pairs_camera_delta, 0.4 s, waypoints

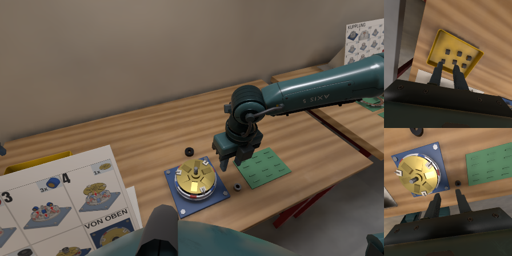R 109 100 503, -1 70 71, 92 -27 28, 36. L -548 70 493, -1 69 72, 83 -40 39, 26. Base. Head -8 45. Camera 566, 0 -70 -71

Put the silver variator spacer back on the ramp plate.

R: position x=+41 y=+48 z=+43 rotation rx=-0.1 ry=+0.2 rz=-0.2 | L: position x=+0 y=+0 z=+0 | base forward=+0 left=+0 turn_left=+0.0
